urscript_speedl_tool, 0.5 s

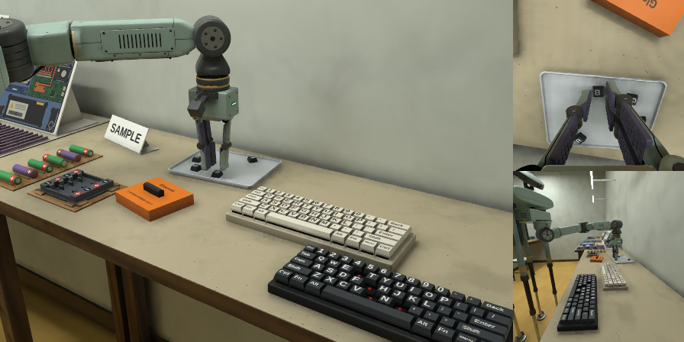R -86 396 1003, 0 100 0, -92 0 38, 21. Base. Camera 436, 0 39 92, 100 1 0

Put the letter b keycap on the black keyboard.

speedl(in_tool([0.000, 0.000, 0.019, 0.00, 0.00, 0.00]), a=5)
rq_move(209)
set_base([0.000, 0.000, 0.000])
